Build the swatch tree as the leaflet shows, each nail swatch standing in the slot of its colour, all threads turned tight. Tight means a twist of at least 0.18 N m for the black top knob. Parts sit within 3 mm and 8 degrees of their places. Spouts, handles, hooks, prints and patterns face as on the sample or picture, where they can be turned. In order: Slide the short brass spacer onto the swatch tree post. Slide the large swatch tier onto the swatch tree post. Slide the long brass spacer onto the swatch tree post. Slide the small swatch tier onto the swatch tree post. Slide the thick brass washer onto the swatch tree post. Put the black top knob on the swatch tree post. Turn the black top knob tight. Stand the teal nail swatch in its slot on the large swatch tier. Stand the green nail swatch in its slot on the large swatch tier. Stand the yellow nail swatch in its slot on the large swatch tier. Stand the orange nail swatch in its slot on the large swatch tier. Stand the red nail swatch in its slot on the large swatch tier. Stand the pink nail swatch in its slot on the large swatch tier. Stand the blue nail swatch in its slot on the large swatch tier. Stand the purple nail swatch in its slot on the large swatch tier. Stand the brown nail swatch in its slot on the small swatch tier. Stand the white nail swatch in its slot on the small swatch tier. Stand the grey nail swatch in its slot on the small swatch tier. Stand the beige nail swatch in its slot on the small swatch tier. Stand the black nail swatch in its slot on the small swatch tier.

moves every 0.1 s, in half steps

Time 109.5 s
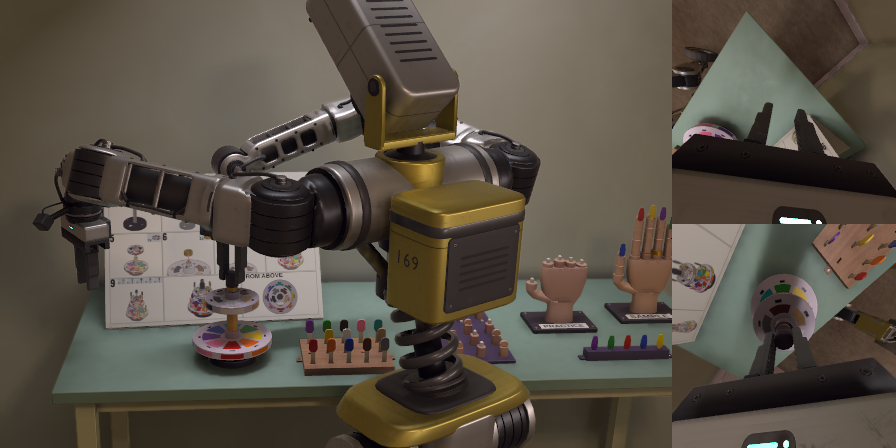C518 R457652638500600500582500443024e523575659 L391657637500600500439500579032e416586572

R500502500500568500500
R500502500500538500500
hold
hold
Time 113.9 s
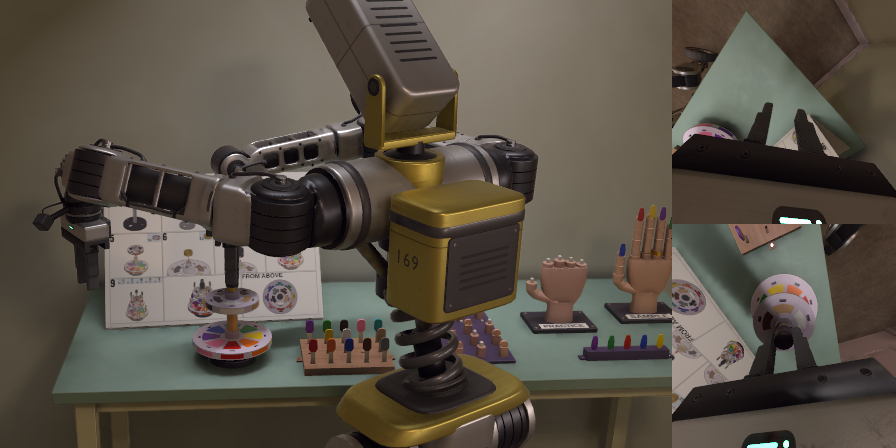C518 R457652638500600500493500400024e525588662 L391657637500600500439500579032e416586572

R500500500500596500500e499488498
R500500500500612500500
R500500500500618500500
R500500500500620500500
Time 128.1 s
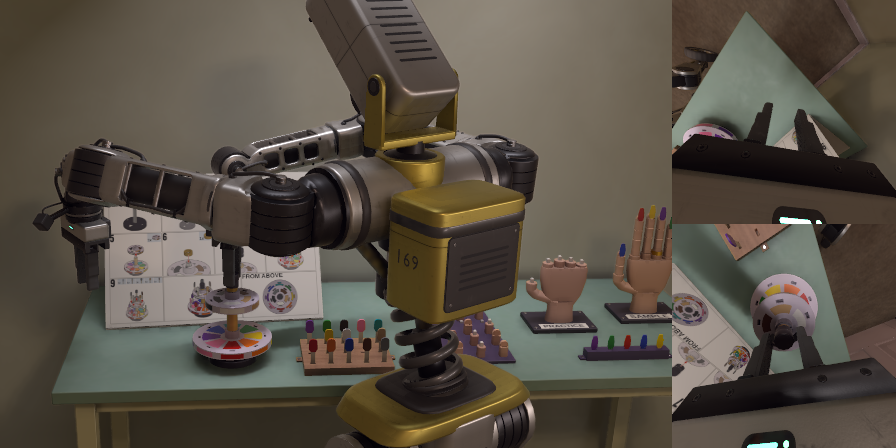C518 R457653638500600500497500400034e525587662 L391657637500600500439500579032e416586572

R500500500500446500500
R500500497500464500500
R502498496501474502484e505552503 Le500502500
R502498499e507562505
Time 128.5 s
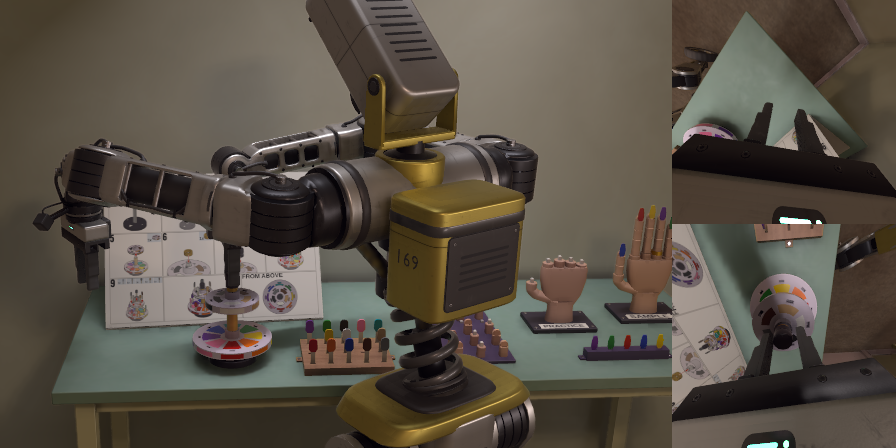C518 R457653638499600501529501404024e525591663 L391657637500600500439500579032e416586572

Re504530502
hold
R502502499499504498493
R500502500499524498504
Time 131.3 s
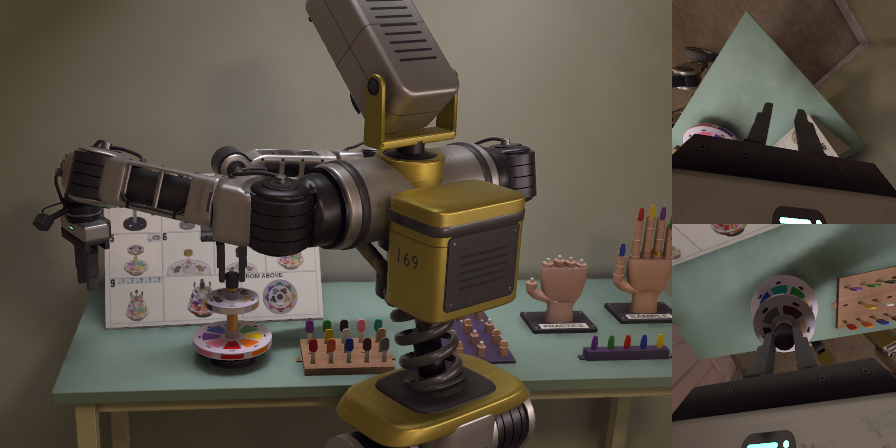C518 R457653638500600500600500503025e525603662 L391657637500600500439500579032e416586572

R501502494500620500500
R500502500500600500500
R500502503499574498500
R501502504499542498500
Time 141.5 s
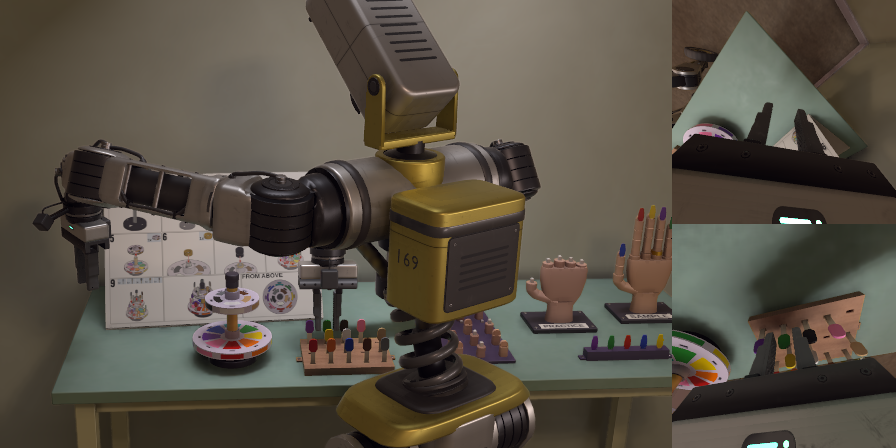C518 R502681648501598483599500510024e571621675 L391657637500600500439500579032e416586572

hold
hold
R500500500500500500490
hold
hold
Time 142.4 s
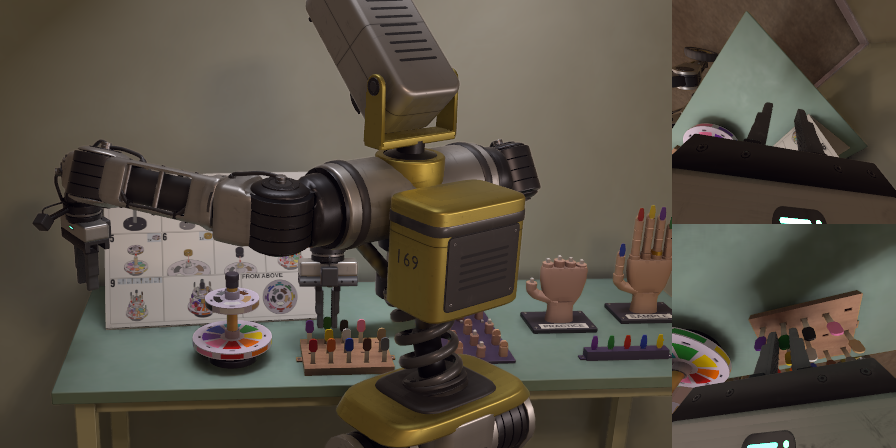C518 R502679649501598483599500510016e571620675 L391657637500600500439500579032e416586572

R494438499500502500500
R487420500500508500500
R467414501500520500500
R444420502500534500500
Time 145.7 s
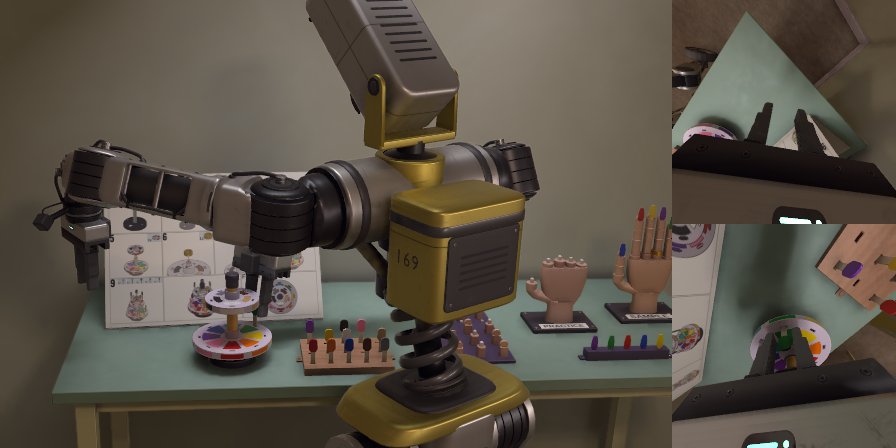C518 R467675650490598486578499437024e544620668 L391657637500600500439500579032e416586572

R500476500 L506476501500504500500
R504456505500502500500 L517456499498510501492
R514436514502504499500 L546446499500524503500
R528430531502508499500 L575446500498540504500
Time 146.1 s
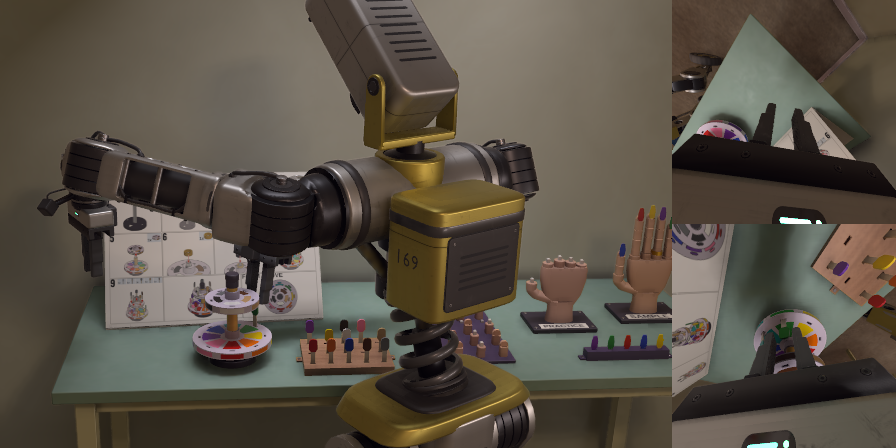C518 R468666651490599486577499436024e545616670 L395649637499600500446500584024e415582569

R546440553503512497500 L592454499498550504500e499460480
R562456568505518496500 L600460498498556504500e503460487
R568462576506520495500 L604466497497556503500
R571464576505518493500 L605470499498556504500
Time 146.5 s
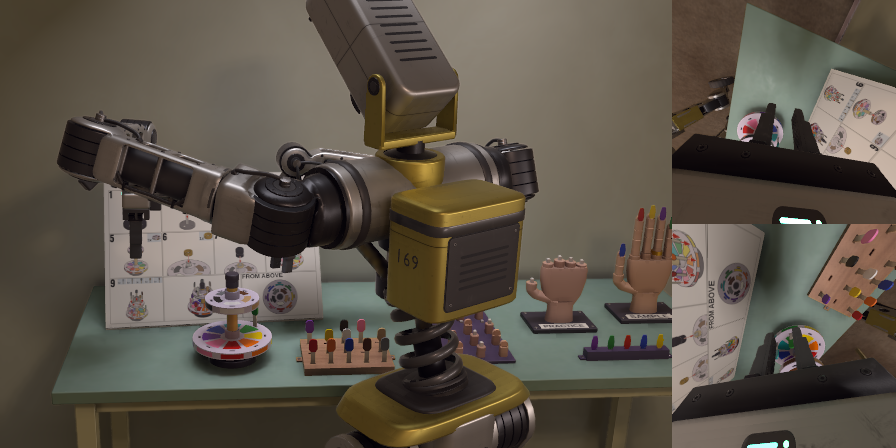C518 R480655665491599491569500428024e557611676 L416640637496600500483500599024e416574566

R568464576505518493500 L607478500498558504500
R568466576505518493500 L607484500500560503500
R569464575505520493500 L608494499500560503500e513484523
R569464575505520493500 L608502499501558504500e517486530
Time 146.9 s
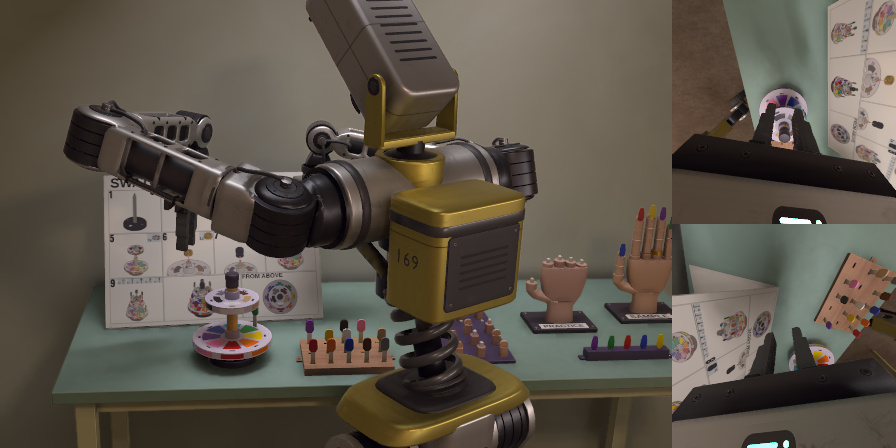C518 R495647681494600495558500419024e569605680 L439636637493600502527500596024e418570569

R569464575503518495500 L609510501503558503500e521492538
R568466576503518495500 L608520502503558503500
R563468570505518493500 L605530502503556503500
R554472559503514495500 L604536500503556503500
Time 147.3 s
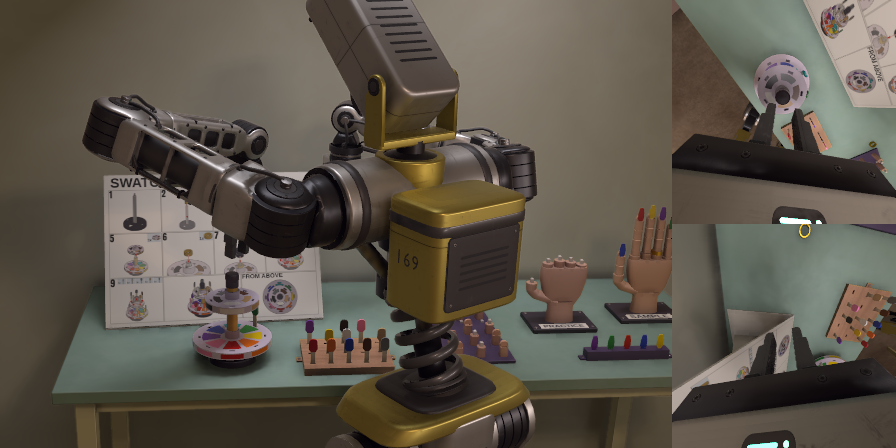C518 R510640697498600499546500411024e579601681 L462640637491599507565500576024e423570578

R538480543502510496500 L601544500504554502500
R526488528502508496500 L597550501504552502500e537518558
R510494512 L595554499503552500500e544520560
L594556501503550500500
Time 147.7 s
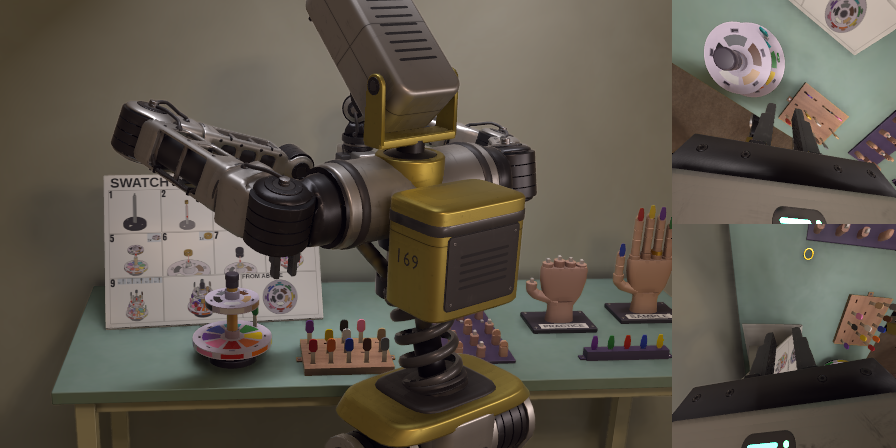C518 R516637703500600500541500409024e582598681 L484651637493599513589500545024e431574591

L591564500503548500500
L581570501504544502500
L561578502503532500500
L540582501502520499500
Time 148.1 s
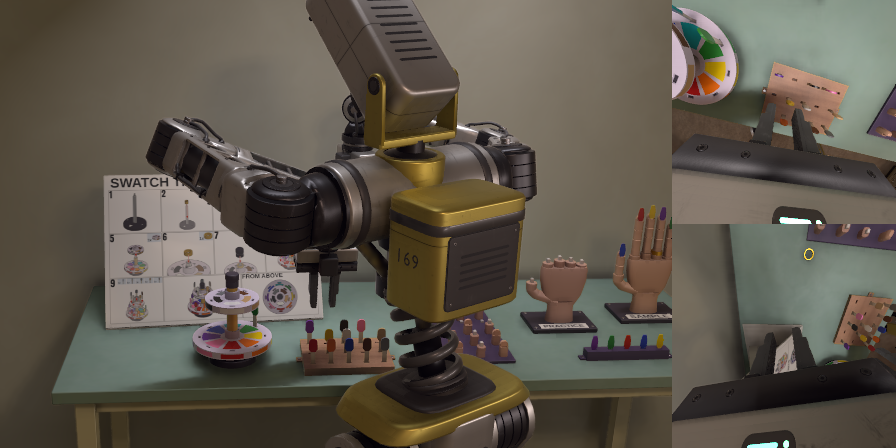C518 R516637703500600500541500409024e582598681 L501666637497599516599500515024e441583602

L518574500502510499500e522544518
L506560498
L500544500
L500532500
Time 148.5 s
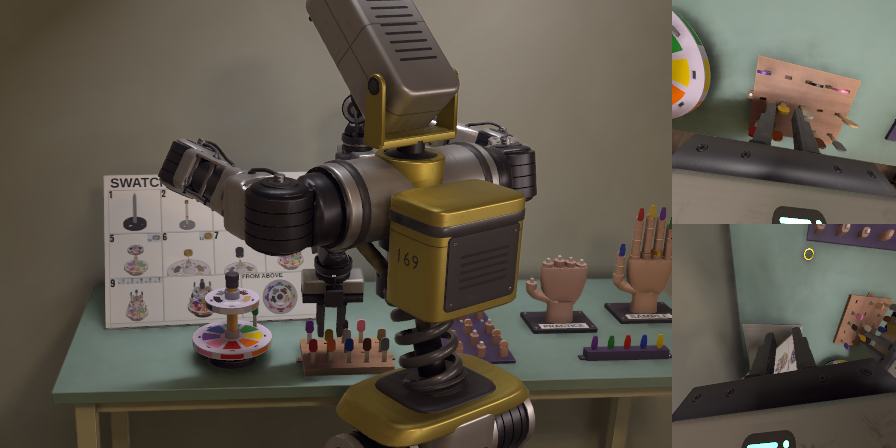C518 R516637703500600500541500409024e582598681 L503679637498599517599500511024e445592605

L498516501
L499506498
hold
hold
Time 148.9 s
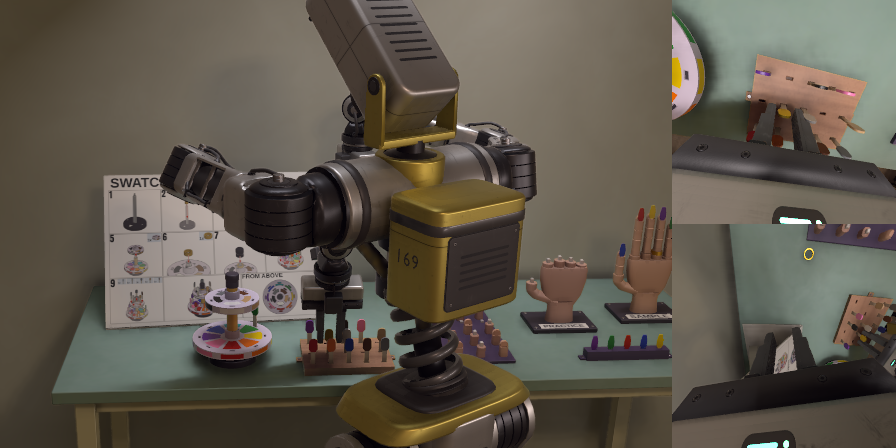C518 R516637703500600500541500409024e582598681 L503682637498599517599500511024e445593605

hold
hold
L500500500500500500490
hold
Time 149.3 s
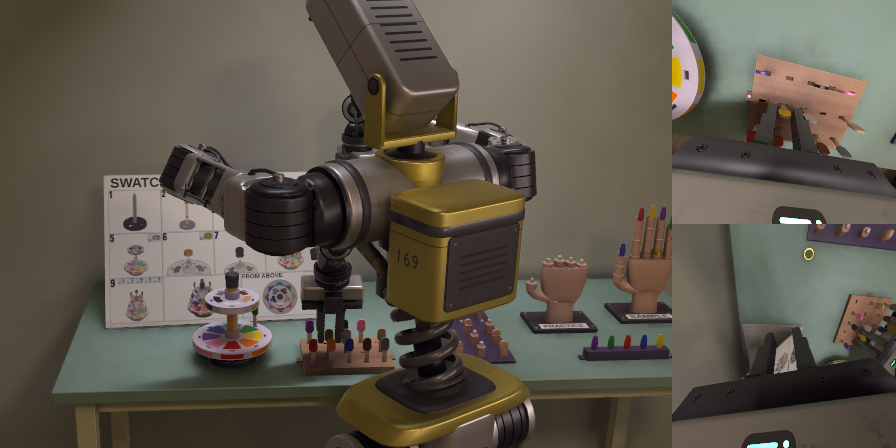C518 R516637703500600500541500409024e582598681 L503681637498599517599500511016e445593605

L500498500
L500484500
L500464500
L496448501500494500500
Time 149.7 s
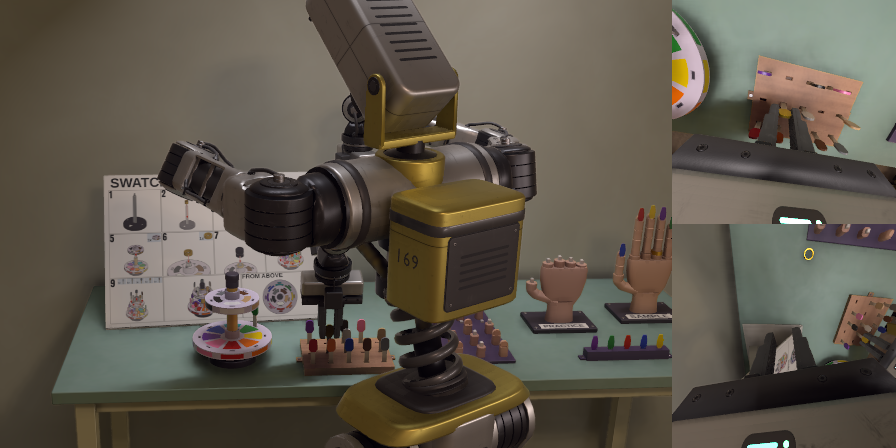C518 R516637703500600500541500409024e582598681 L503678637498598517599500511016e444591604

L490440500500486500500e491458492
Re503494500 L478448502500468500500
L467462504500450500500
L460474505500440500500
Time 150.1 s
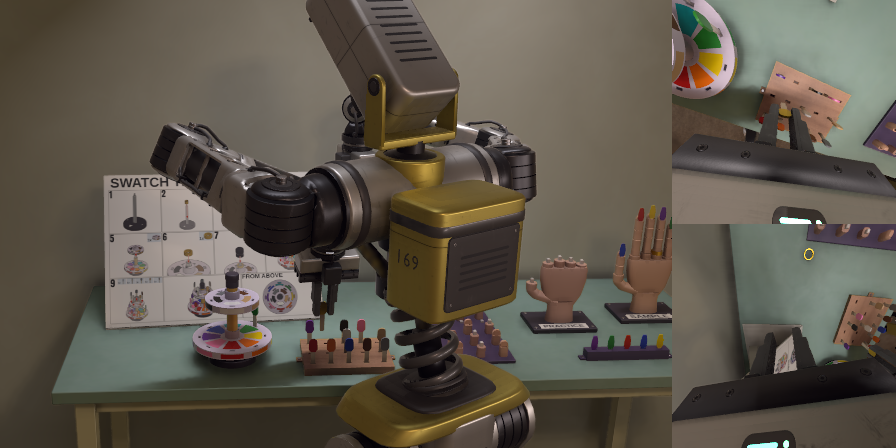C518 R516637703500600500541500409024e582598681 L499667638495598517594500533016e441584602

L454480504500436500500
L454482504500434500500
L454482504500434500500
L456480503500434500500e487488487
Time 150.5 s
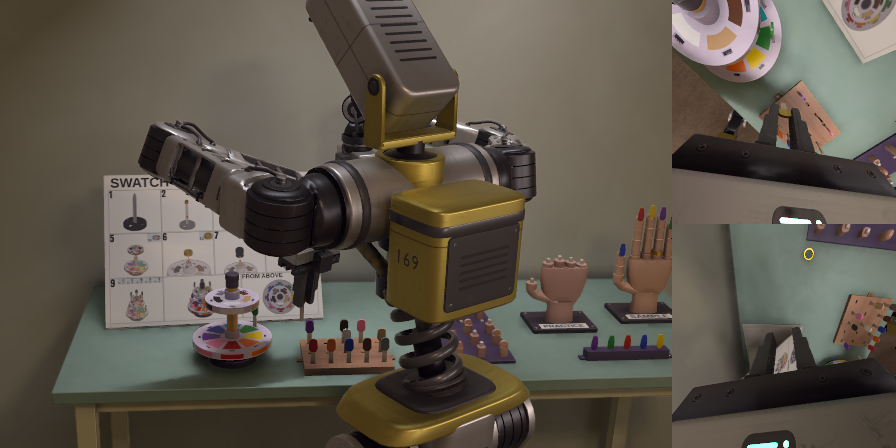C518 R516637703500600500541500409024e582598681 L489663638488598512568500573016e437583599

L457480504500434500500e487488487
L458482503498434501500e488492489
L457482502498434501500e487492487
L458488503500438500500e486494486
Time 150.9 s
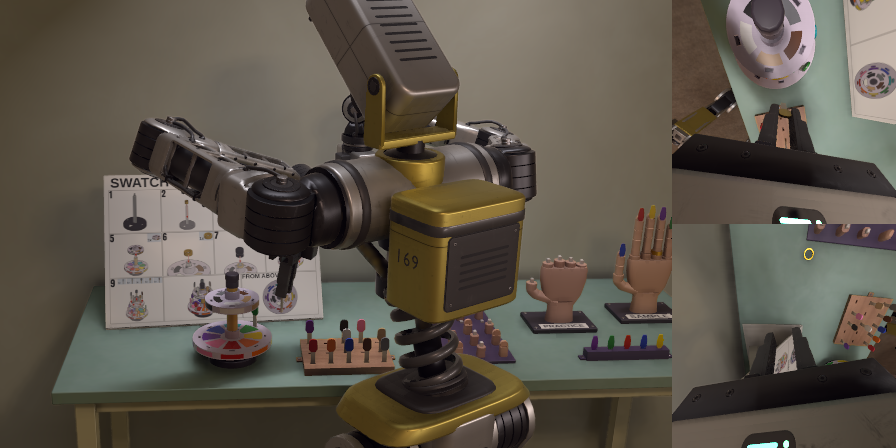C518 R516637703500600500541500409024e582598681 L480659639483598504525500597016e434581596

L463500502500444500500e488500489
L472528500500456500500
L480554501500470500500
L490558500500484500500
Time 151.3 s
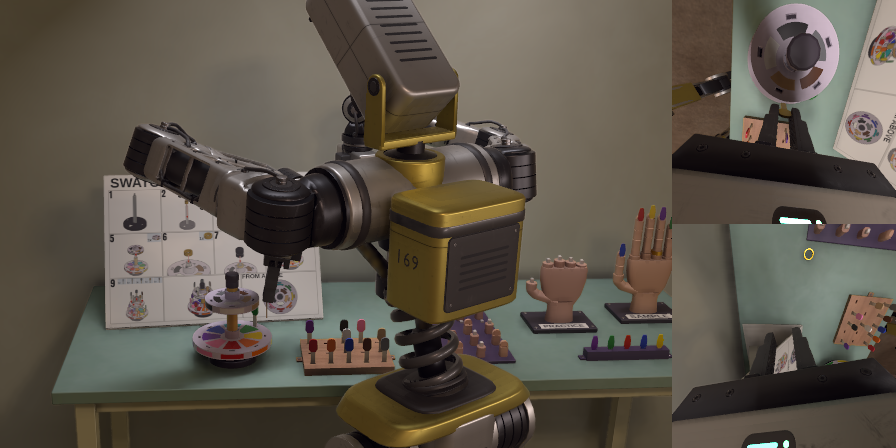C518 R516637703500600500541500409024e582598681 L473664639483599498492500600016e433584595

L498544501
L501524502
hold
hold
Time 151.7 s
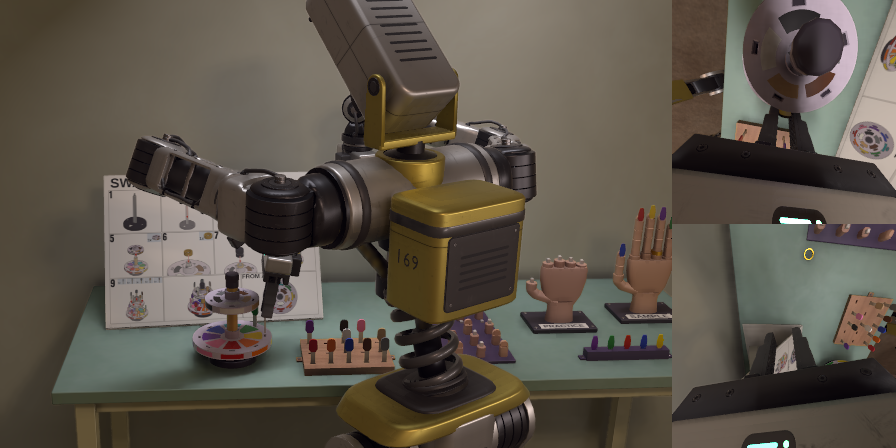C518 R516637703500600500541500409024e582598681 L473670640483599498489500599016e433588596

hold
L499506498501500502500
L499512498501500504500
L502516499
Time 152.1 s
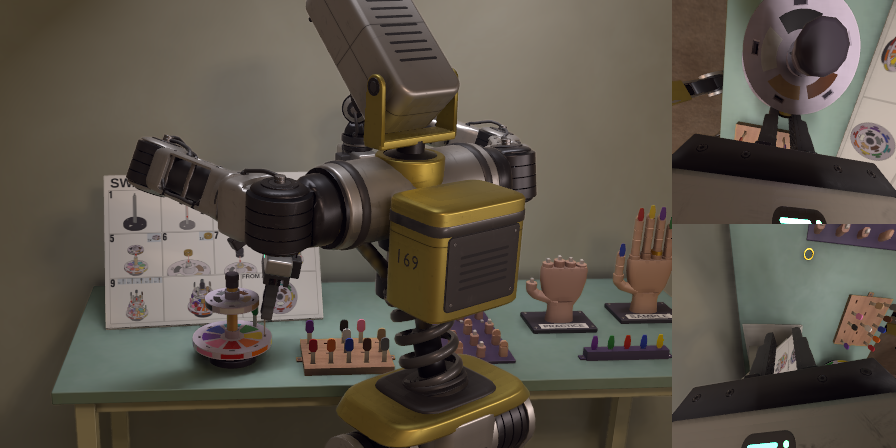C518 R516637703500600500541500409024e582598681 L473671639482598499490500599016e434588596

L500514500501500502500
L500514500
L499512498
L500508500
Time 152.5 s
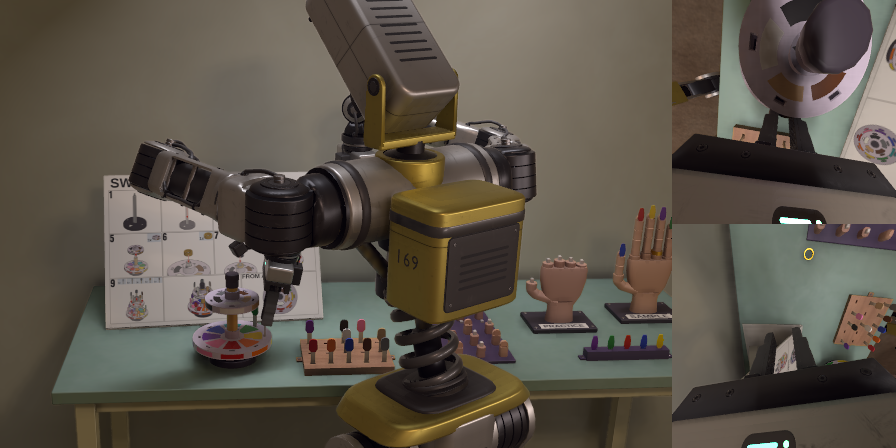C518 R516637703500600500541500409024e582598681 L473674639481598499490499599016e434590597

hold
hold
hold
hold
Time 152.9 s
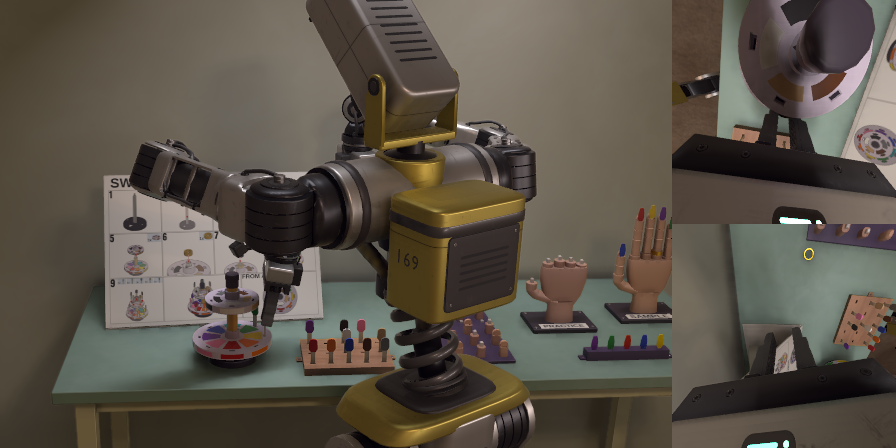C518 R516637703500600500541500409024e582598681 L473674639481598499489499599016e434590597

L500504500500500500508
hold
hold
hold
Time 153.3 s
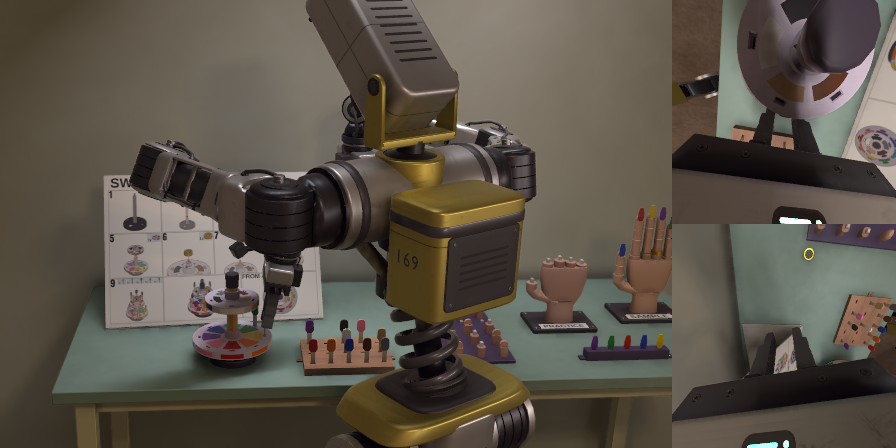C518 R516637703500600500541500409024e582598681 L473675639481598499489499599024e434591597

L500494500
L500476500
L500456500e496468495
L503436497500506500500e498454494
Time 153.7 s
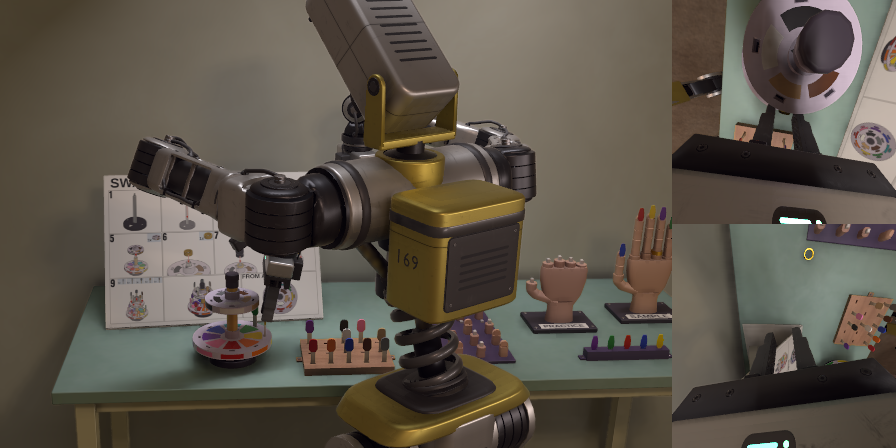C518 R516637703500600500541500409024e582598681 L473670639481598499490499599024e434587596

L509426495500514500500
L521440491499530498500
R500500500 L531464487499546498500
L538492487500556500500
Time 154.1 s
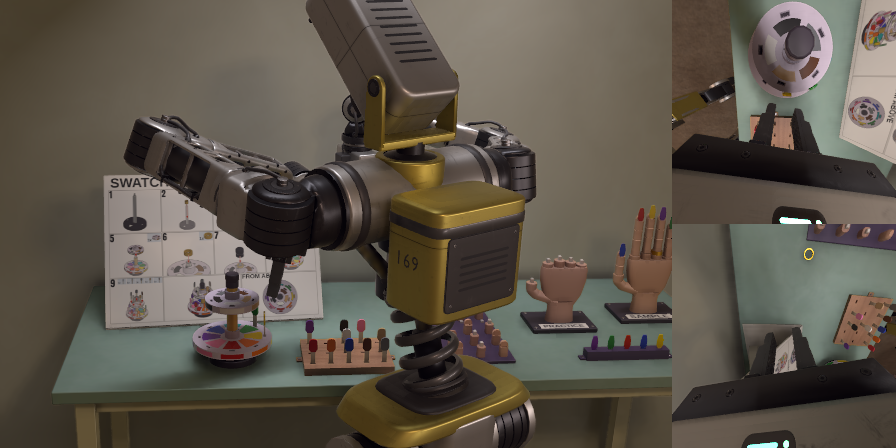C518 R516637703500600500541500409024e582598681 L477658637482598503511499599024e433580595

L543510486500562500500
L543520483498564501500e509502511
L544520482497564500500e513500513
L544520482499564498500
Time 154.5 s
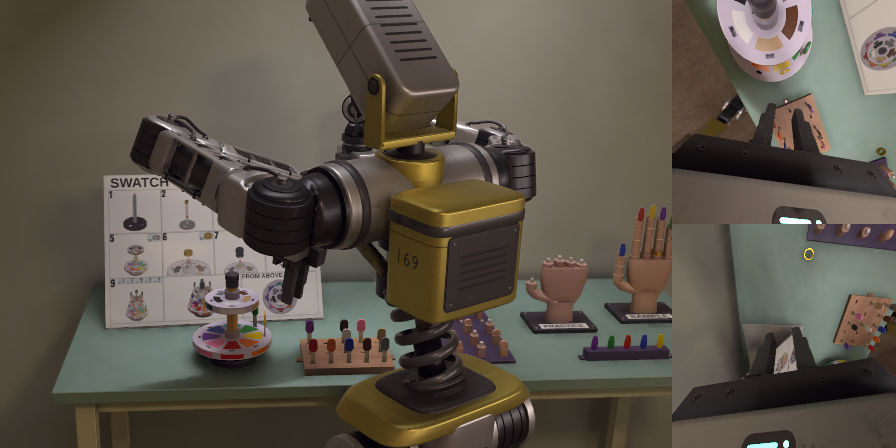C518 R516637703500600500541500409024e582598681 L486660634485598510555500584024e435580597

L546520483499564498500
L544520482500564500500
L544520482500564500500
L544520482500562500500e517504514
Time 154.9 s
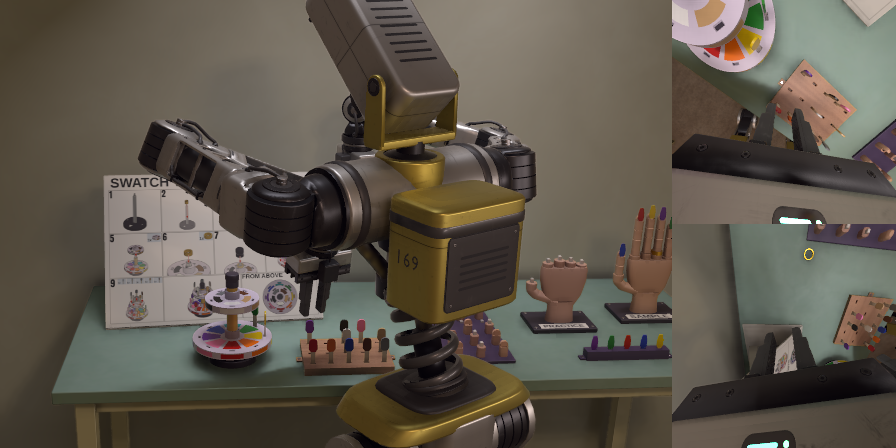C518 R516637703500600500541500409024e582598681 L496665630491598516587500549024e438582600

L543522483497558500500
L535530486497550500500
L527540488500538500500
R500500500 L513548494500520500500
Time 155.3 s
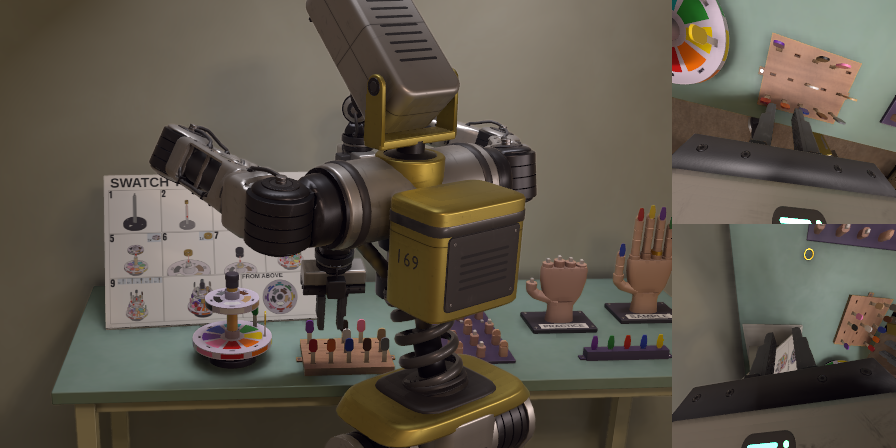C518 R516637703500600500541500409024e582598681 L504671627497598517599500514024e442585603

L506550498500506500500
L500544500
L500534500
L500518500
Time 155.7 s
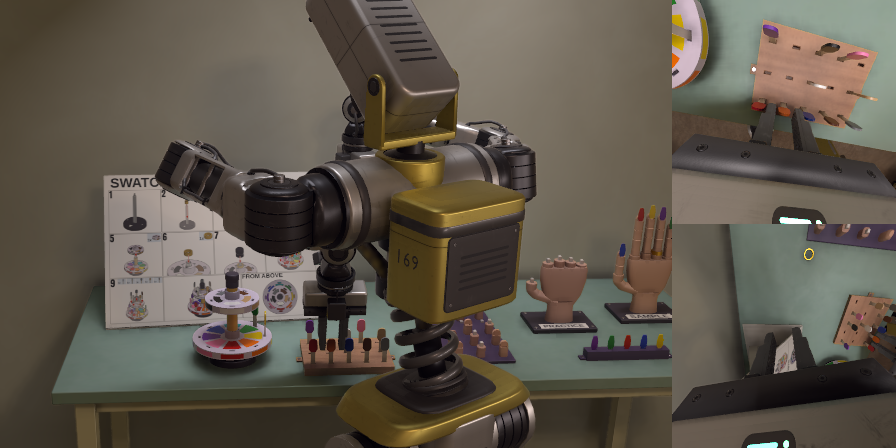C518 R516637703500600500541500409024e582598681 L504681627498598517599500511024e443592604

L500506500
hold
hold
L499500498500500500490
hold
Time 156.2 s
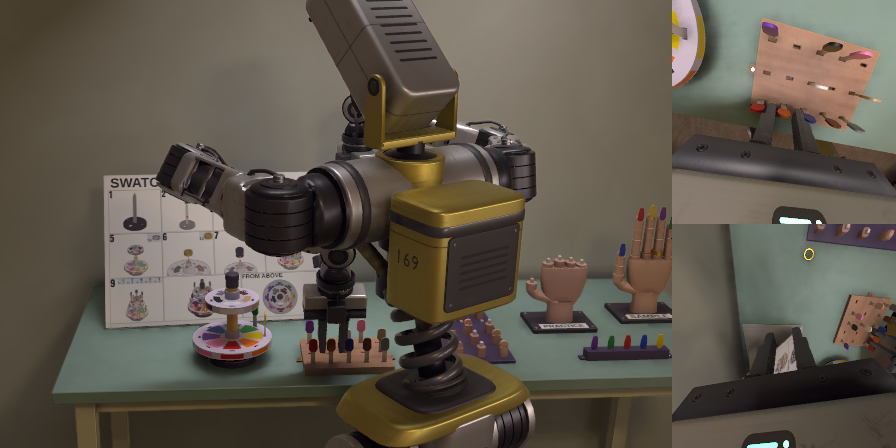C518 R516637703500600500541500409024e582598681 L504681627498598517599500511019e443593604

L500500500
hold
L500496500
L500480500e498480501
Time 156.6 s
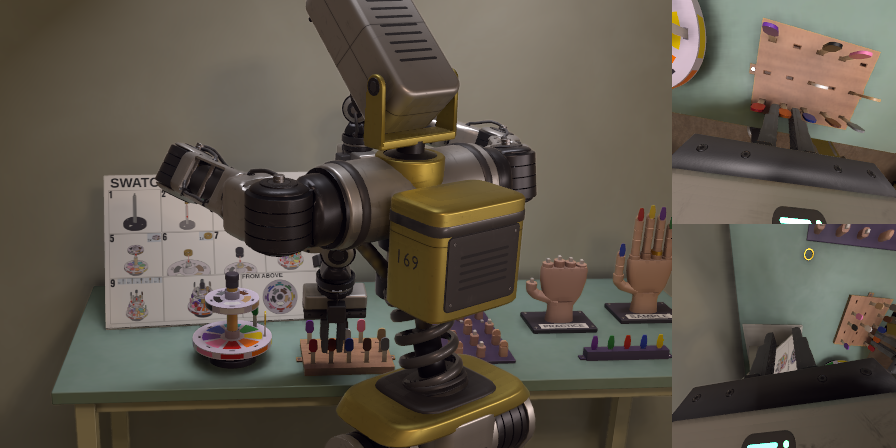C518 R516637703500600500541500409024e582598681 L504681627498598517599500511016e443593604

L498460501e495464497
L496438501500498500500e491454492
L487420500500492500500e480448482
L467414501500480500500e470444470
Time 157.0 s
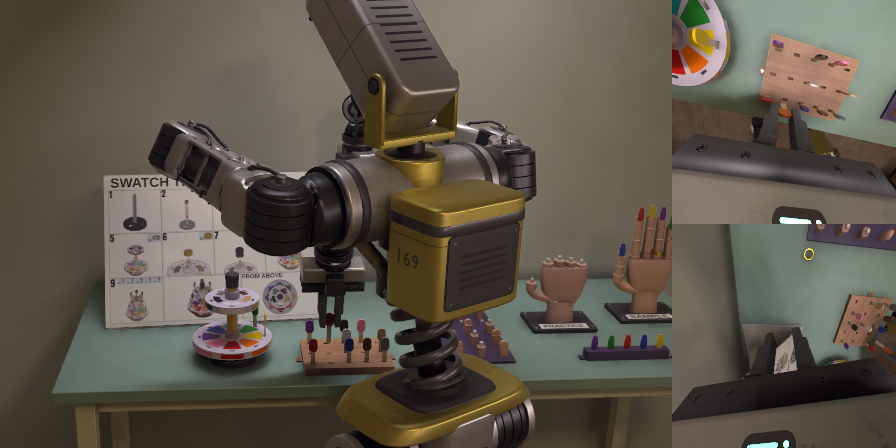C518 R516637703500600500541500409024e582597681 L502666627497598517599500515016e441583602

L446422500500466500500e457448458
L423450504499450498500e450464448
L407480504500438500500
L400506502500434500500
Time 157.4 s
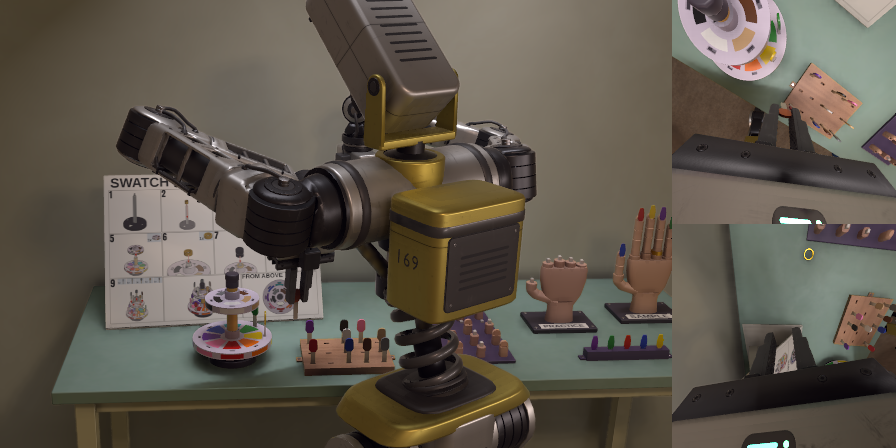C518 R516637703500600500541500409024e582598681 L485657627491598515586500552016e431575592

L403524502500438500500
L422540502498450501500
L444550502498464501500
L470548501500480500500
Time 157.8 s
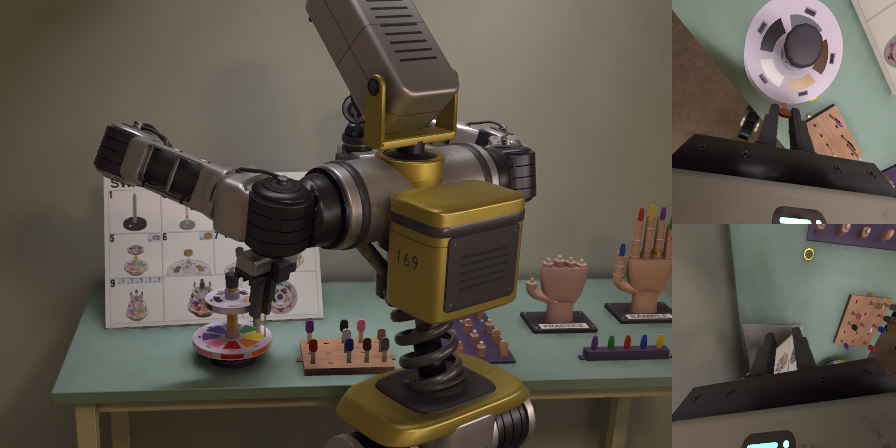C518 R516637703500600500541500409024e582598681 L470666628487599511564500577016e424581584

L490538500
L500520500
hold
hold
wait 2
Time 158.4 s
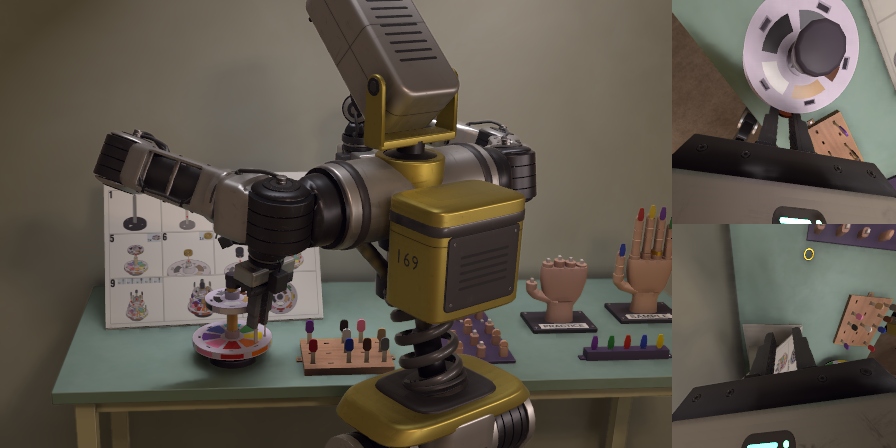C518 R516637703500600500541500409024e582598681 L470670628487599511563500578016e424584585

L500506500
L500512500501500502500
L500516500e501502504
L500514500
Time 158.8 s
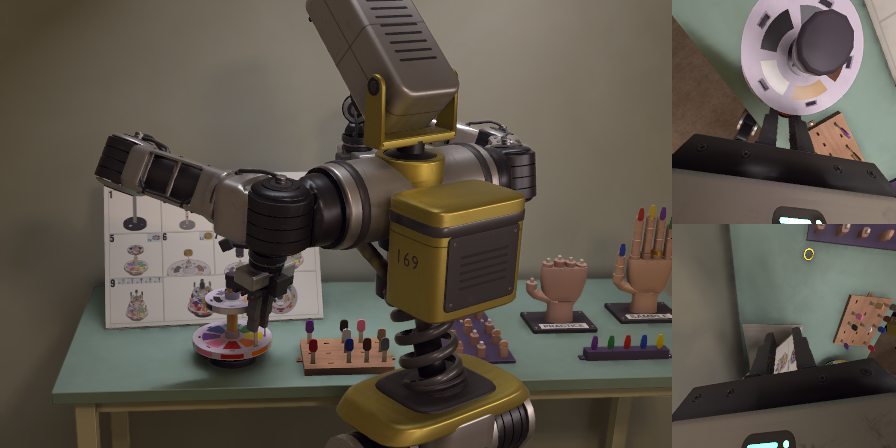C518 R516637703500600500541500409024e582597681 L470672628486598511563500578016e424585585

L500514500
L500514500
L500508500
hold
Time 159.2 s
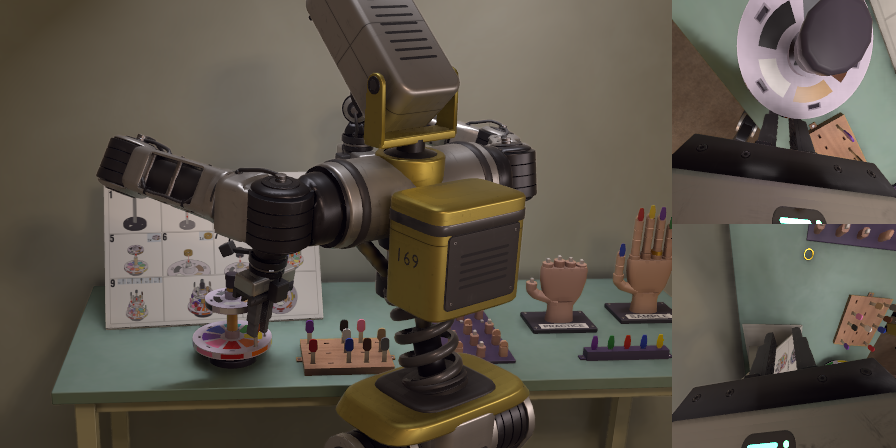C518 R516637703500600500541500409024e582597681 L470674628486598512563500578016e424586586

hold
hold
hold
hold
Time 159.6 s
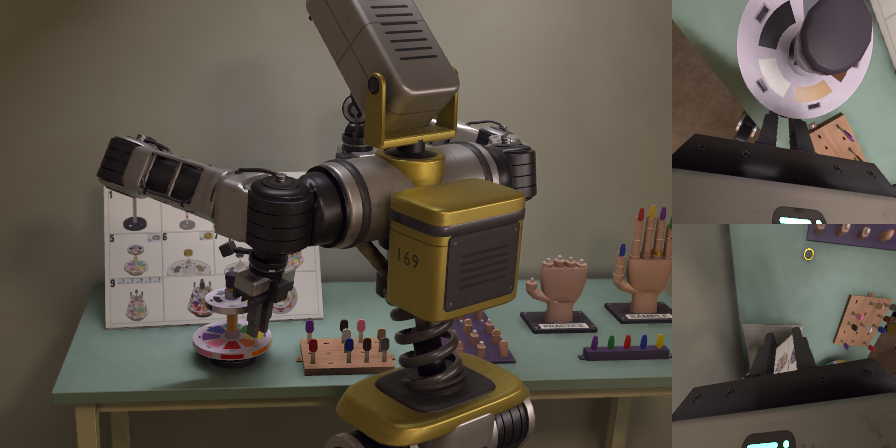C518 R516637703500600500541500409024e582597681 L470674628486598512563500578016e424586586

L500504500500500497508
hold
L500502500500500500500
L500500500
